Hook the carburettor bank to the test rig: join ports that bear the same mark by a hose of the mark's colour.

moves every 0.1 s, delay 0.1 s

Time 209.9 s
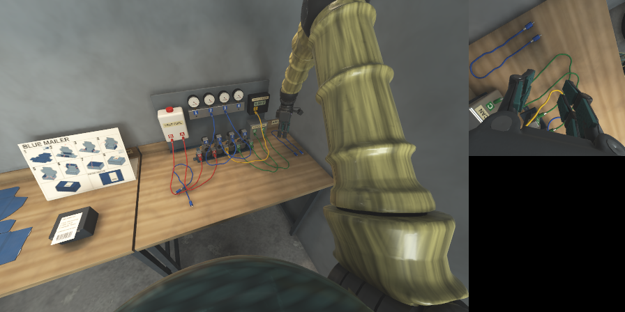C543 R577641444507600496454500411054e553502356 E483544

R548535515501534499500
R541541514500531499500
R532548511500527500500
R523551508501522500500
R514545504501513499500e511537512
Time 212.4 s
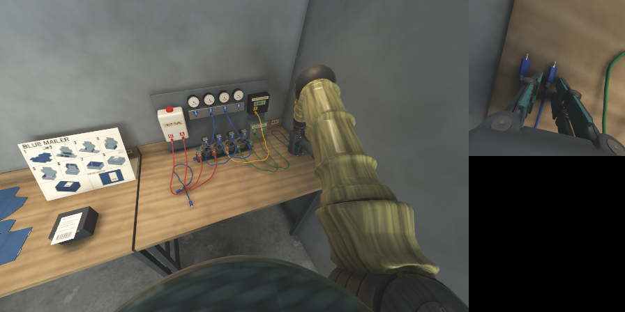C543 R603684454503600492409500459028e565547375 E483544

hold
hold
hold
hold
R499484500
R499467500500499500500
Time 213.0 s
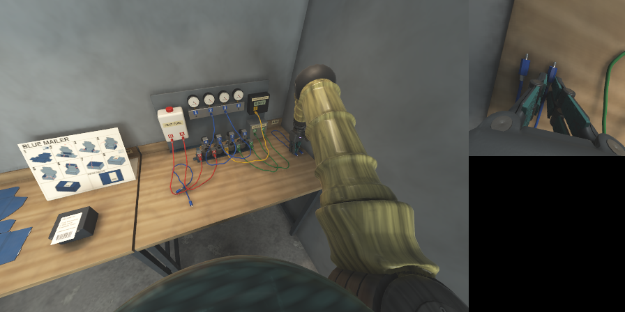C543 R603684453503600492409500459013e565547375 E483544

R497448499500497500500
R496438497500494500500
R495431497499488500500
R495431496499481500500
R495432497499477499500e502452478
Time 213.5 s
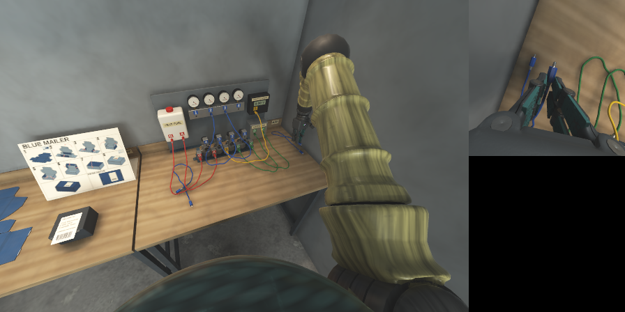C543 R602657453504600493414500450013e563526368 E483544

R495432497499474499500
R494431496499470500500
R494431496499468500500
R494431497499466499500
R494432497499465499500
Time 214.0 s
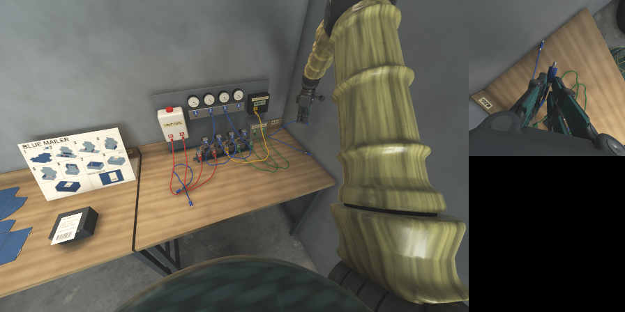C543 R599620451508600496450500413013e565501354 E483544

R493432497499463500500e517465468
R493432496500462500500e521467467
R492432495500462500500e520470467
R490433494500462499500e520474468
R486434492500462499500
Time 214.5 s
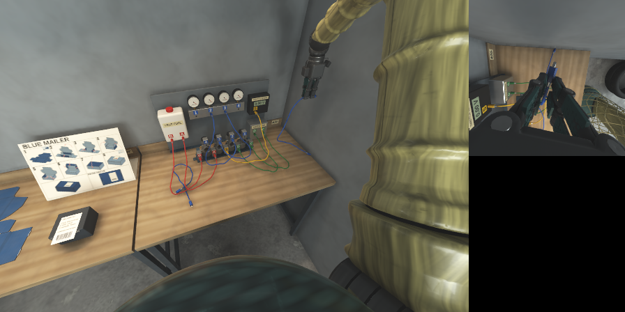C543 R595582449510600502519501402013e573481337 E483544

R482435490500462500500
R478441488499464500500
R474448486499467500500
R469458484500470500500
R465466481500471500500e512487475
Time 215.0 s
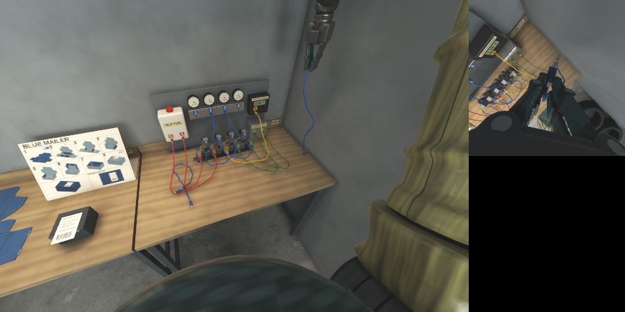C543 R585549443507599508577500436013e582470320 E483544

R461475477500470500500
R458482475500469500500
R454487474500469501500
R449489473500470501500
R447491471500473500500e507494485
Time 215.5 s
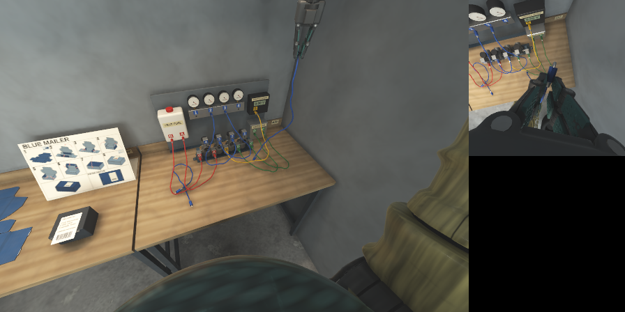C543 R564536431502599512599500489013e587463307 E483544

R447492469499476500500
R450495470499480501500
R453498473499484501500
R459503476499491501500
R466509480
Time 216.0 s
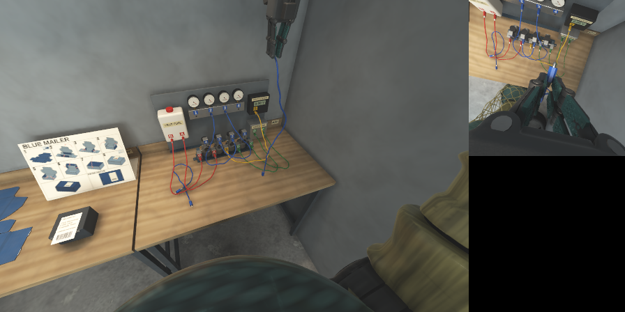C543 R536532415497599512595499532013e587459299 E483544

R474519484
R482530487e496499501
R492542492e501503506
R500552496e502505511
R508555501e504507514
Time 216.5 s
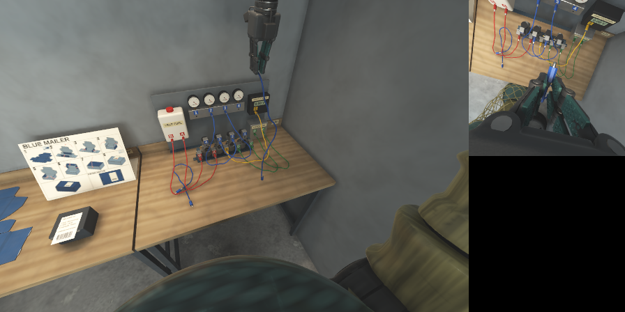C543 R524545407496599511594500534013e583458298 E483544

R515554504e507509517
R522552507e510512519
R529550510e512514520
R532549513e514516521
R534548514e514517522
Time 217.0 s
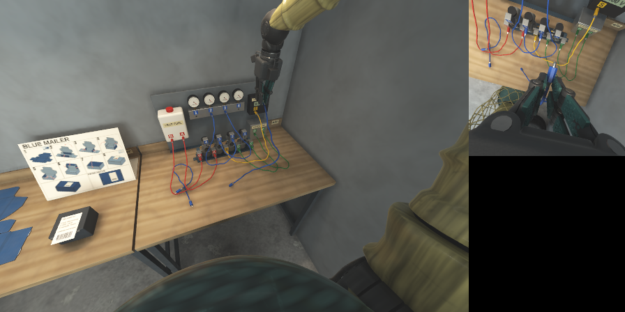C543 R534575410496599511594501534013e587464308 E483544

R536548515e515519523
R536547515e515520524
R533546515e513521524
R528546515e510522524
R516545513e502521525
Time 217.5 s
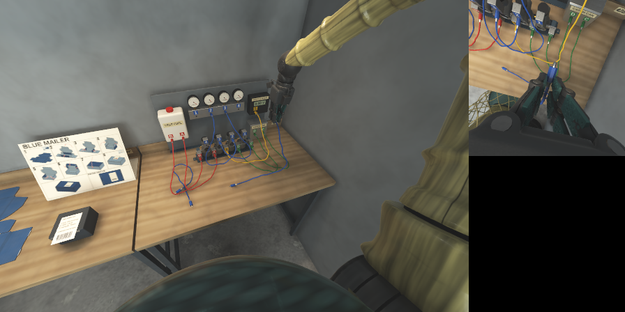C543 R553602418495599511594501534013e596475322 E483544

R501544510501500499500e492519527
R481541507
R465539504
R453538504
R448540505
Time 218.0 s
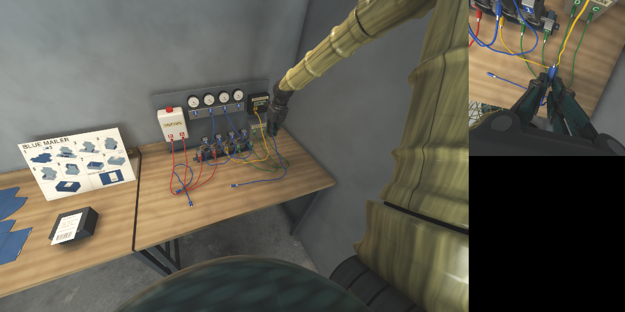C543 R550626423496599511594500533013e588486337 E483544

R453542510
R462542515
R475535517
R487525515e491524518
R495511509
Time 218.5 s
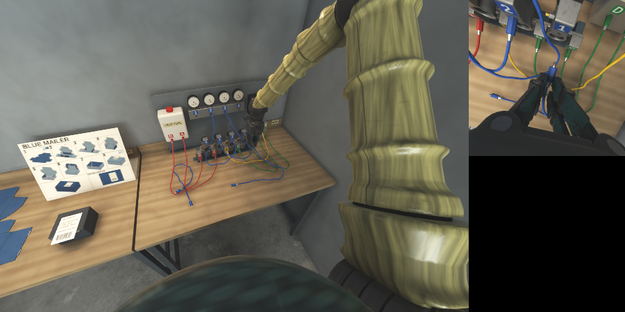C544 R528648429497599511594500534013e567500353 E483544

R499502502
hold
hold
hold
hold
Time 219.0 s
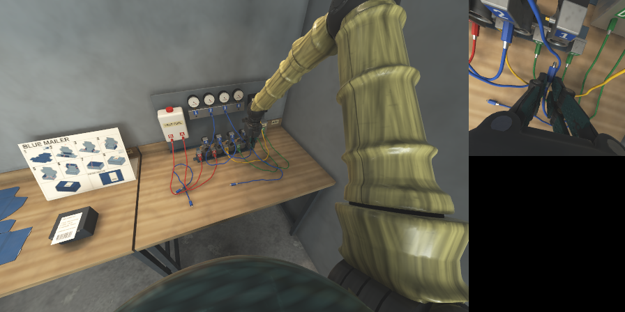C543 R527651431496599512594500533013e567503356 E483544

hold
R496499507
R492499514
R492500515
R494500513
